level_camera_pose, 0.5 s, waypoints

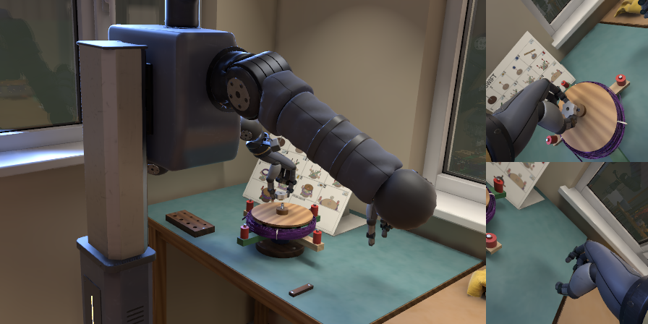R 346 520 1183, 0 100 0, 67 0 74, 31, tips 16 15 124, 16 78 126, 6 44 74, -10 40 66, -21 39 59. L 124 499 1398, 0 100 0, -87 0 -50, 19, tips 15 -23 124, 15 -69 125, 7 -45 63, -10 -42 56, -22 -42 51. Base. Camera 658, 1 28 96, 100 -4 0
R587630546500600500567500574031t500500500i500500500m500500500r500500500l500500500 L531625599500600500413500450019t500500500i500500500m500500500r500500500l500500500 B500500500

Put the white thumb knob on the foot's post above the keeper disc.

Rl500500499 L533627599501600500413501450003t501488497i502512497
